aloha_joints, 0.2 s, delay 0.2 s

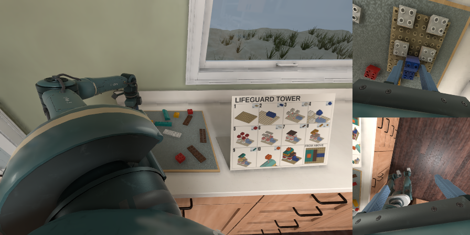R joints -16 143 43 84 -39 106 -150, 384 -272 465, 0 0 -100, 0 -100 0, 110. L joints 90 107 -103 73 -86 77 112, 210 713 54, 0 0 -100, 56 83 0, 41. Torso joints 456. Base. Head 57 37. Camera 76 73 497, 43 67 -60, 84 -54 0
[1.569, 1.864, -1.800, 1.274, -1.503, 1.350, 1.949, 0.37, -0.272, 2.500, 0.758, 1.464, -0.681, 1.857, -2.614, 1.00, 0.456, 0.000, 0.000, 0.000, 0.999, 0.648]

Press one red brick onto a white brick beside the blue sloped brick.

[1.561, 1.883, -1.719, 1.302, -1.527, 1.420, 1.962, 0.37, -0.272, 2.499, 0.758, 1.464, -0.681, 1.857, -2.613, 1.00, 0.456, 0.000, 0.000, 0.000, 0.999, 0.648]
